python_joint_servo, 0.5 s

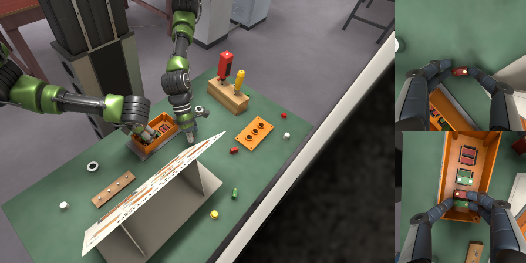R joints -43 -28 110 28 -107 22, 155 -47 901, 2 29 -96, 96 27 10, 24, tips 0 -21 145, 12 19 146, -12 21 147. L joints -50 -29 108 -23 -48 -167, 273 95 887, 11 27 -96, 74 -67 -10, 33, tips 0 25 145, 12 -25 146, -12 -25 146. Torso joints 816. Base. Camera 619 -310 1604, -38 47 -79, 73 68 6
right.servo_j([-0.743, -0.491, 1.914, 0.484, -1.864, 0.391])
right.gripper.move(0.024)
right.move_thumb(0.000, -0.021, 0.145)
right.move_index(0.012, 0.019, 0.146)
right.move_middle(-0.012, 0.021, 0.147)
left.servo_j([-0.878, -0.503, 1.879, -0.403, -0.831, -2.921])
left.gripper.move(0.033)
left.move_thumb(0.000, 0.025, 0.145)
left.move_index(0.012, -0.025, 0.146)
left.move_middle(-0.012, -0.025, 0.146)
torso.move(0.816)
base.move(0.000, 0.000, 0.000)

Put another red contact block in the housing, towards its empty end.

right.servo_j([-0.741, -0.489, 1.909, 0.484, -1.866, 0.389])
right.gripper.move(0.009)
right.move_thumb(0.000, -0.018, 0.144)
right.move_middle(-0.012, 0.018, 0.146)
left.servo_j([-0.878, -0.503, 1.880, -0.402, -0.831, -2.922])
left.gripper.move(0.021)
left.move_thumb(0.000, 0.019, 0.145)
left.move_index(0.012, -0.020, 0.146)
left.move_middle(-0.012, -0.020, 0.147)
